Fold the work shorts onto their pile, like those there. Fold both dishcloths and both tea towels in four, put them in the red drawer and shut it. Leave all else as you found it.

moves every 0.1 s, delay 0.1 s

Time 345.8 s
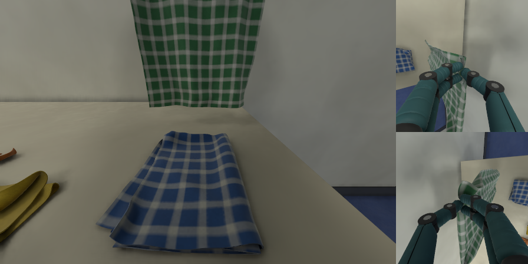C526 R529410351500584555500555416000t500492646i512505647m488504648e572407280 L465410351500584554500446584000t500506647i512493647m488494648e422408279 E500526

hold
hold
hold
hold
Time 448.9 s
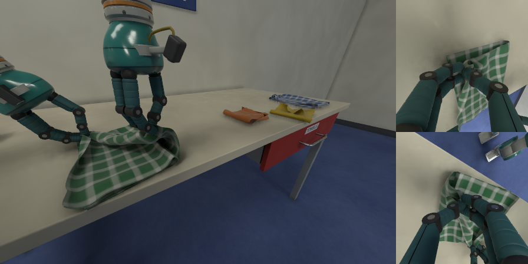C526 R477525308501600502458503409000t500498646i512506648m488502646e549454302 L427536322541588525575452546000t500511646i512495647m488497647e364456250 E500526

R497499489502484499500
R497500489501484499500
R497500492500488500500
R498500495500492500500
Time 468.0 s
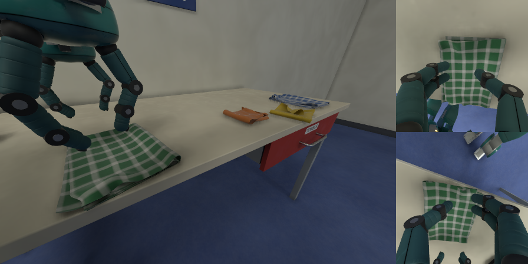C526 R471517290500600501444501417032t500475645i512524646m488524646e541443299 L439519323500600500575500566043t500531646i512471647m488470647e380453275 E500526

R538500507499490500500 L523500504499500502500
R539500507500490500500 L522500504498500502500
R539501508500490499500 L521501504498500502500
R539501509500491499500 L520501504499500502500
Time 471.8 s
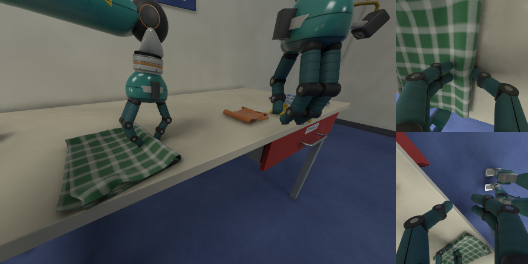C526 R537517307500600500496500400032t500475645i512524646m488524646e607445284 L468539324487599489573517566028t500523646i512478647m488478647e410465297 E500526

L498500498496500504500t500495500i500505500m500505500
R500500500 L498500499496500505500t500495500i500505500m500505500
L498500499495500506500t500495500i500505500m500505500
L498500499495500505500t500495500i500505500m500505500
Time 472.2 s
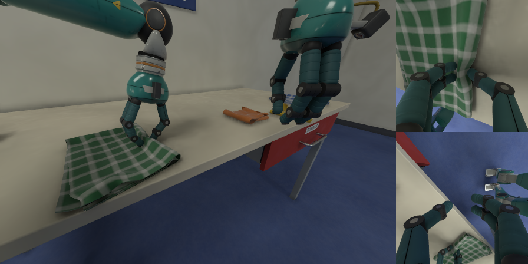C526 R537517307500600500496500400032t500475645i512524646m488524646e607445284 L466539323480596483572526564015t500517646i512484647m488484647e414466299 E500526

L499500498496500505500t500495500i500505500m500505500
L499499498496500505500t500495500i500506500m500506500
L499499499497500504500t500494500i500506500m500506500
L498500499498500503500t500494500i500506500m500506500
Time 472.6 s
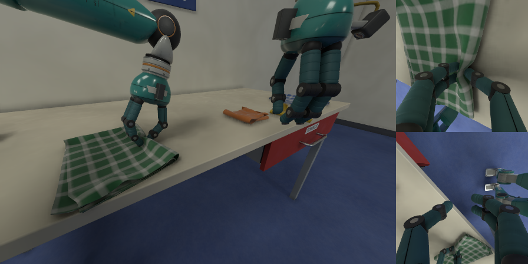C526 R537517307500600500496500400032t500475645i512524646m488524646e607445284 L466539322474594477570535562006t500512646i512489647m488489647e418466300 E500526

L499500499498500502500t500493499i500506499m500507499
Li500507499m500507499
Lt500497498i500507499m500508499
Lt500492496i500505497m500506497
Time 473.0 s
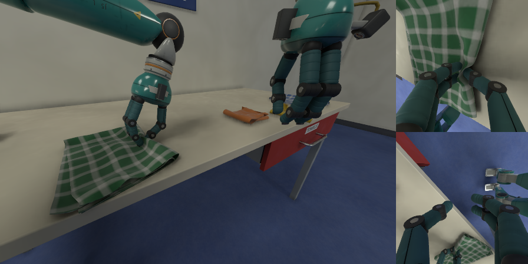C526 R537517307500600500496500400032t500475645i512524646m488524646e607445284 L465539322471592474569539561001t500511648i512494648m488493649e419466300 E500526

Lt500486495i500508496m500509496
Lt500482493i500510495m500511495
Lm500511495
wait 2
L499497499501500499500
L498492498502500498500
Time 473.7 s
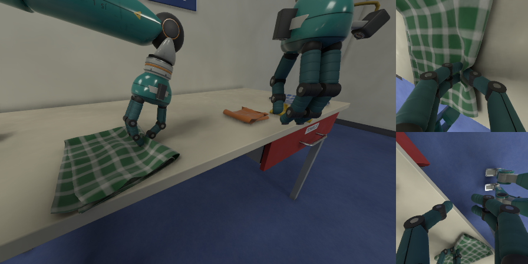C526 R537517307500600500496500400032t500475645i512524646m488524646e607445284 L465539322471592474569539562000t500510647i512494647m488493648e419466300 E500526

L497487497503500496500
L496484497504500495500
L496483497504500495500
L496483497504500496500
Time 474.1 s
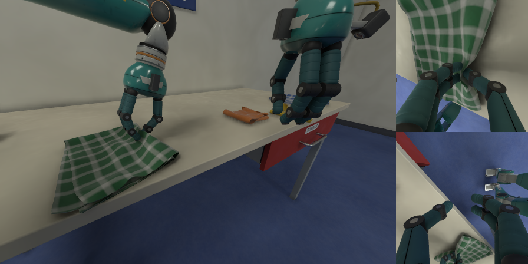C526 R537517307500600500496500400032t500475645i512524646m488524646e607445284 L464534321476595479571532563000t500510647i512494647m488494648e413463299 E500526

L497487497503500497500
L499492498502500497500e492491496
L499496499
hold
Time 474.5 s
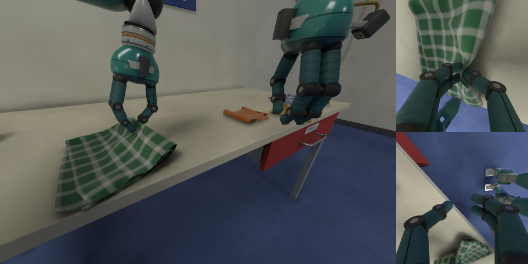C526 R537517307500600500496500400032t500475645i512524646m488524646e607445284 L463528319481597484572525565000t500510647i512494647m488494648e408459296 E500526

L500500500
hold
L500499500
L498495499501500499500
L496490497502500498500
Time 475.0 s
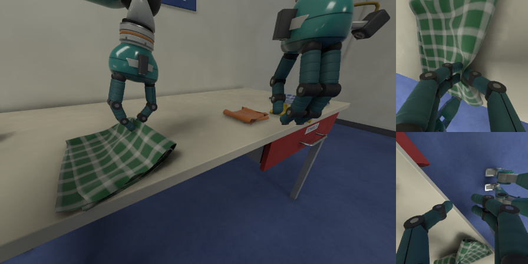C526 R537517307500600500496500400032t500475645i512524646m488524646e607445284 L463527319482597484572525565000t500510647i512494647m488494648e407458296 E500526

L493484494503500497500
L491479492504500496500
L490477491504500495500
L490478490504500495500
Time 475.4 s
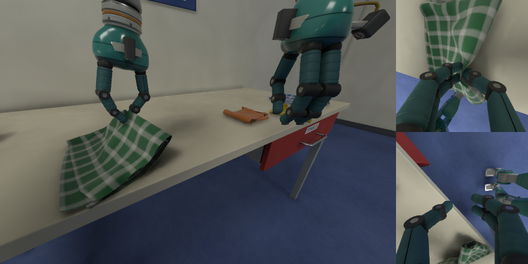C526 R537517307500600500496500400032t500475645i512524646m488524646e607445284 L460521317486598488573518566000t500510647i512494647m488494648e401454292 E500526

L489479489504500495500
L488480488504500495500
L487481488504500495500
L488481488503500496500
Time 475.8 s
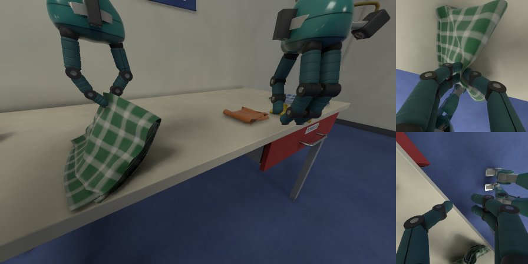C526 R537517307500600500496500400032t500475645i512524646m488524646e607445284 L455511312494600495574508566000t500510647i512494647m488494648e391449285 E500526

L490479490502500497500
L492478492502500497500
L493477493
L495477494
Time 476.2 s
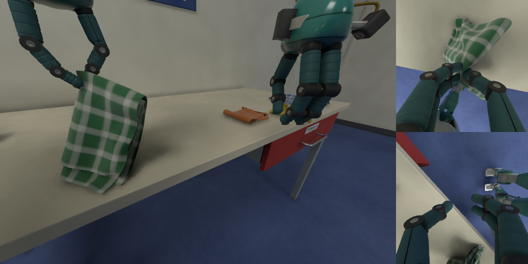C526 R537517307500600500496500400032t500475645i512524646m488524646e607445284 L450501308500600500575500567000t500510647i512494647m488494648e382444275 E500526

L498482496
L499487498
hold
L500498500
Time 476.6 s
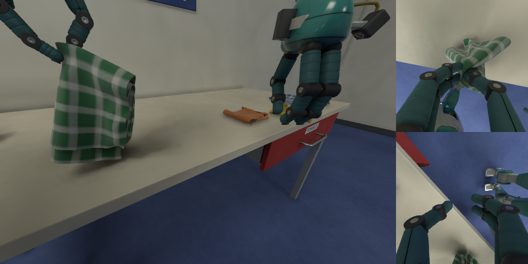C526 R537517307500600500496500400032t500475645i512524646m488524646e607445284 L449494306500600500575500567000t500510647i512494647m488494648e382442274 E500526

hold
hold
hold
hold
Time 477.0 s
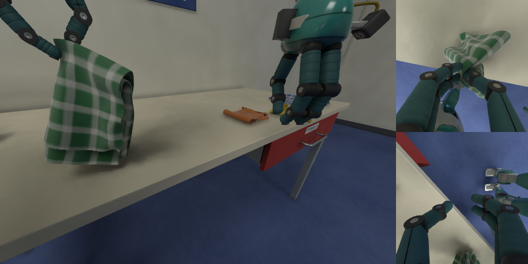C526 R537517307500600500496500400032t500475645i512524646m488524646e607445284 L449494306500600500575500567000t500510647i512494647m488494648e382442274 E500526

hold
B500498501
B500496502
B500494502
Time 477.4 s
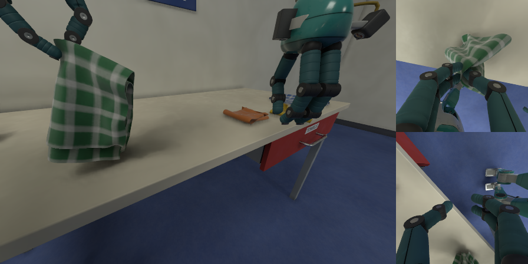C526 R537517307500600500496500400032t500475645i512524646m488524646e607445284 L449494306500600500575500567000t500510647i512494647m488494648e383442274 E500526

B501492503
B501490504
B501489505
B501487506
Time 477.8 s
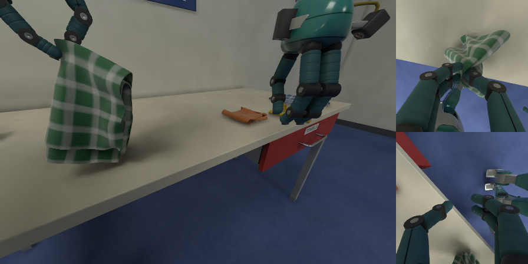C526 R537517307500600500496500400032t500475645i512524646m488524646e607445284 L449494306500600500575500567000t500510647i512494647m488494648e382442274 E500526

B501484507
B501483507
B501481508
B502479509
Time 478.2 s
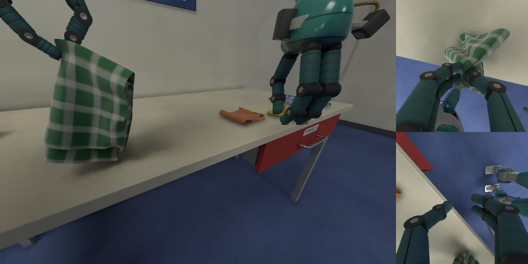C526 R537517307500600500496500400032t500475645i512524646m488524646e608445284 L449494306500600500575500567000t500510647i512494647m488494648e383442274 E500526

B502478510
B502476510
B502475511
B502473512
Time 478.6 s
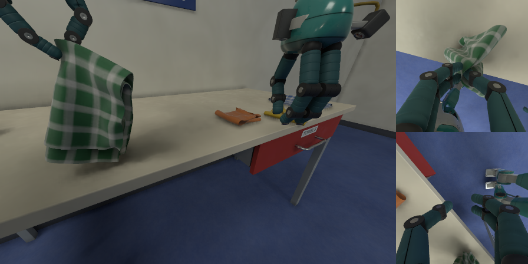C526 R537517307500600500496500400032t500475645i512524646m488524646e607445284 L449494306500600500575500567000t500510647i512494647m488494648e382442274 E500526

B502471513
B502470513
B502469513
B502468514
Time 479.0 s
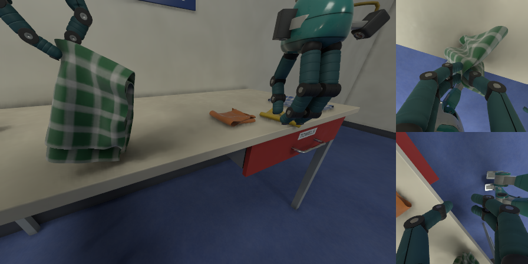C526 R537517307500600500496500400032t500475645i512524646m488524646e607445284 L449494306500600500575500567000t500510647i512494647m488494648e382442274 E500526

B503467515
B503466515
B503464515
B503463516
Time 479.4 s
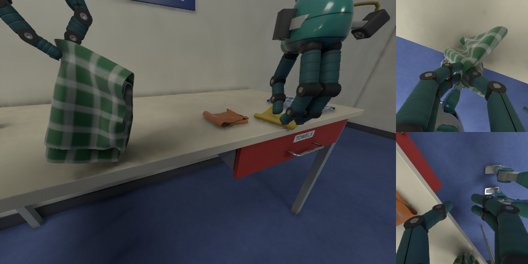C526 R537517307500600500496500400032t500475645i512524646m488524646e607445284 L449494306500600500575500567000t500510647i512494647m488494648e382442274 E500526

B503463516
B502463516
B503462516
B503461517
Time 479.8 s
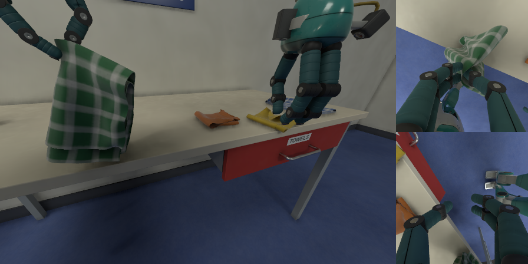C526 R537517307500600500496500400032t500475645i512524646m488524646e607445284 L449494306500600500575500567000t500510647i512494647m488494648e382442274 E500526

B503461517
B503461517
B503460517
B503460518
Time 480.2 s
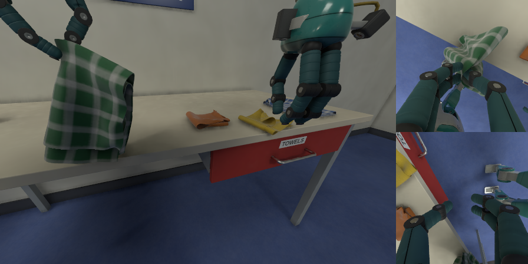C526 R537517307500600500496500400032t500475645i512524646m488524646e607445284 L449494306500600500575500567000t500510647i512494647m488494648e382442274 E500526

B503461517
B503460517
B503460517
B504461517
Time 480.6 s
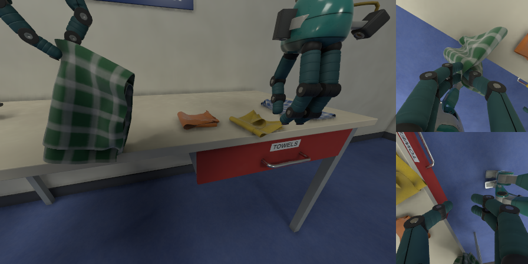C526 R537517307500600500496500400032t500475645i512524646m488524646e609445285 L449494306500600500575500567000t500510647i512494647m488494648e384442274 E500526

B503462517
B503462517
B503462517
B503462516
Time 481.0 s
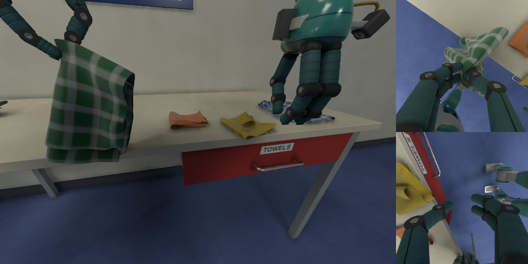C526 R537517307500600500496500400032t500475645i512524646m488524646e607445284 L449494306500600500575500567000t500510647i512494647m488494648e382442274 E500526

B503463515
B503465515
B503466515
B502467515
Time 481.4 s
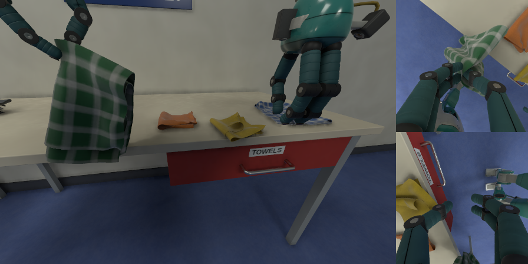C526 R537518307500600500496500400032t500475645i512524646m488524646e607445284 L449494306500600500575500567000t500510647i512494647m488494648e382442274 E500526

B502468514
B502468514
B502470513
B502471512
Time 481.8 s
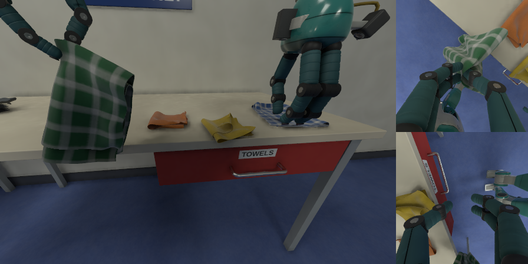C526 R537517307500600500496500400032t500475645i512524646m488524646e608445285 L449494306500600500575500567000t500510647i512494647m488494648e383442274 E500526

B502473512
B502474511
B502476511
B502478510
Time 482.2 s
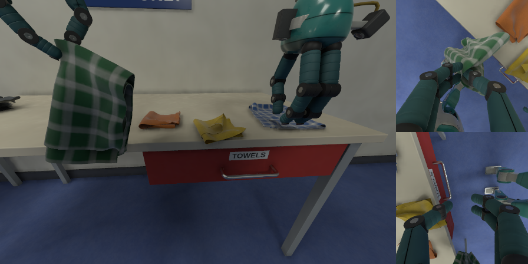C526 R537517307500600500496500400032t500475645i512524646m488524646e608445284 L449494306500600500575500567000t500510647i512494647m488494648e383442274 E500526

B502479509
B501480508
B501483507
B501485507
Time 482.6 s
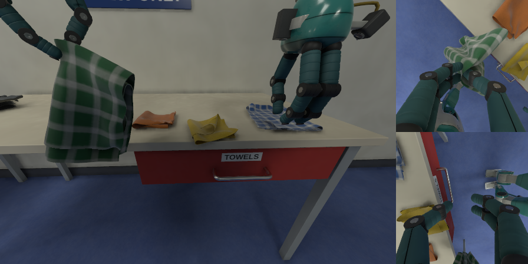C526 R537517307500600500496500400032t500475645i512524646m488524646e607445284 L449494306500600500575500567000t500510647i512494647m488494648e382442274 E500526

B501486506
B501488505
B501490504
B501492504
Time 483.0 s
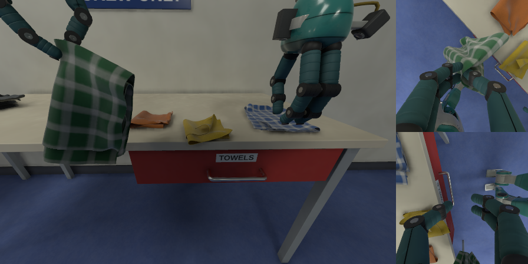C526 R537517307500600500496500400032t500475645i512524646m488524646e607445284 L449494306500600500575500567000t500510647i512494647m488494648e382442274 E500526

B500494503
B500496502
hold
hold
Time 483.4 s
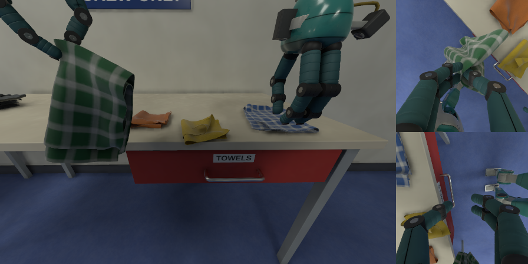C526 R537517307500600500496500400032t500475645i512524646m488524646e607445284 L449494306500600500575500567000t500510647i512494647m488494648e382442274 E500526

hold
hold
hold
hold
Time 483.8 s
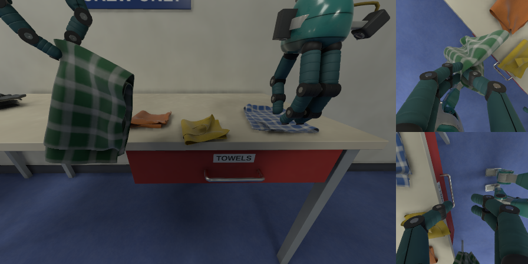C526 R537517307500600500496500400032t500475645i512524646m488524646e607445284 L449494306500600500575500567000t500510647i512494647m488494648e382442274 E500526

E500507
E500528
E500555
E500573
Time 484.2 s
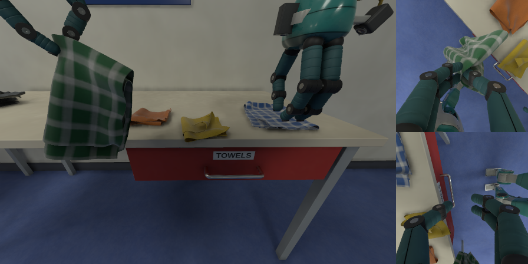C528 R537517307500600500496500400032t500475645i512524646m488524646e607445284 L449493306500600500575500567000t500510647i512494647m488494648e382441275 E500528

E500570
E500546
hold
hold
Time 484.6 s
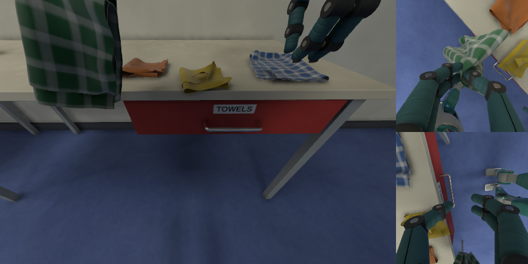C544 R537511309500600500496500400032t500475645i512524646m488524646e607439286 L449487308500600500575500567000t500510647i512494647m488494648e382435277 E500544

hold
hold
hold
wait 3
R500508497503500500500
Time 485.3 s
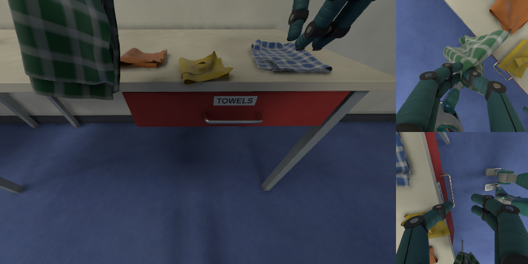C546 R537510309500600500496500400032t500475645i512524646m488524646e607438287 L449486309500600500575500567000t500510647i512494647m488494648e382435277 E500546

R499517494507499500500t500504499i500498499m500497499
R499525493512498500500t500501500i500499500m500499500
R498531493515498500500t500502500i500498500m500498500
R497533494516498500500t500505498i500496499m500496499
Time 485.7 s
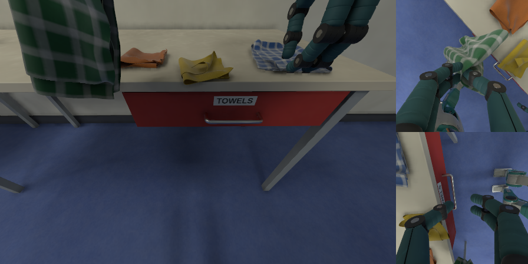C546 R537521307500599517498517401029t500477645i512522646m488522646e608443287 L449486309500600500575500567000t500510647i512494647m488494648e382435277 E500546

R497534495516498500500t500501500i500500501m500499500
R497533498514498500500t500498501i500501501m500501501e492524509
R497532501513499500500m500502501
R497532505513500500500
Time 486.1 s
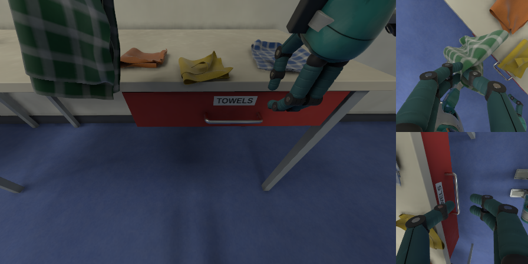C546 R535534306500594535501535406027t500478645i512522647m488522646e606451290 L449486309500600500575500567000t500510647i512494647m488494648e382435277 E500546

R496532509512500500500
R495531514512500500500
R494529517511500501500e490529503
R495523514509500501500e491521502
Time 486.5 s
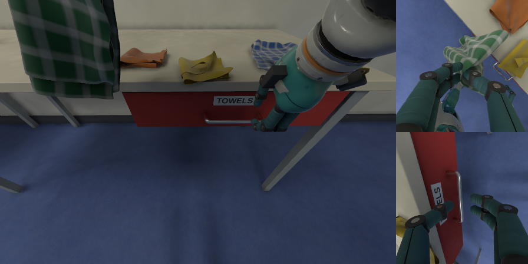C546 R533549312500585553501553415029t500477645i512522647m488522647e600469293 L449486309500600500575500567000t500510647i512494647m488494648e382435277 E500546

R497515510506500500500
R499507505503500500500
hold
hold
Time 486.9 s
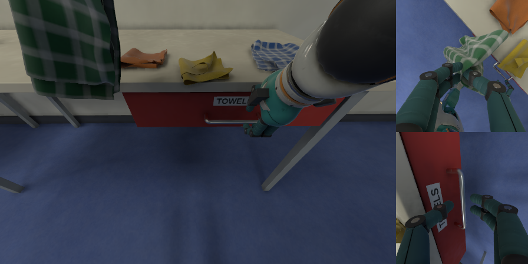C546 R532553315499581558501558419029t500477645i512522647m488522647e599473293 L449487309500600500575500567000t500510647i512494647m488494648e382435277 E500546

hold
R500504502
R500508505
R500512507
R499515509
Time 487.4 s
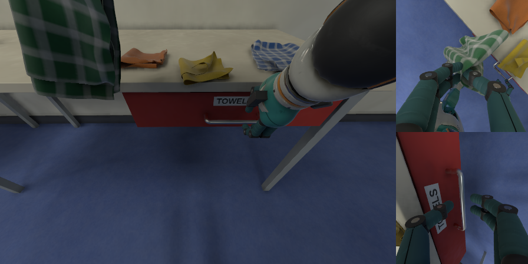C546 R532556317499581558501558419029t500477645i512522647m488522647e598475293 L449487309500600500575500567000t500510647i512494647m488494648e382435277 E500546

R499516510
R500515511
R500512508e496503502
R500508505
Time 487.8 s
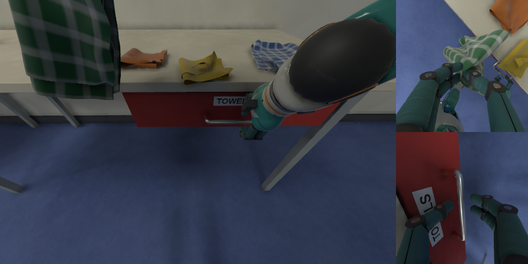C546 R532562321499581558501558419029t500477645i512522647m488522647e597478293 L449487309500600500575500567000t500510647i512494647m488494648e382435277 E500546

R500503503
hold
hold
Rt500504500i500496500m500496500
Rt500505500i500495500m500495500
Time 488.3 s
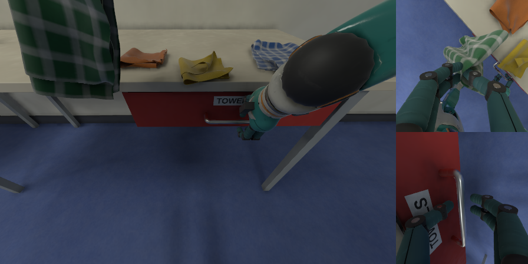C546 R532564322499581558501558419027t500477645i512522647m488522647e596478294 L449486309500600500575500567000t500510647i512494647m488494648e382435277 E500546

Rt500505500i500495500m500495500
Rt500505500i500495500m500495500
Rt500505500i500495500m500495500
Rt500505500i500495500m500495500
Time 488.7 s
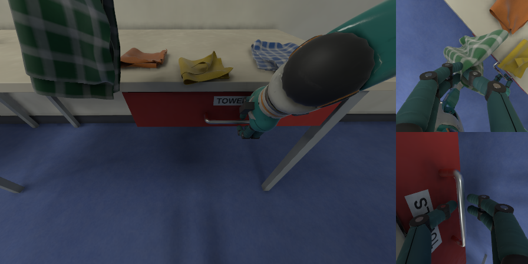C546 R532564322499581558501558419016t500483645i512516647m488516647e596478294 L449486309500600500575500567000t500510647i512494647m488494648e382435277 E500546

Rt500505500i500495500m500495500
Rt500499500i500495500m500495500
Rt500499500i500494500m500495500
Ri500494500m500499500
Rt500508497i500496498m500496498
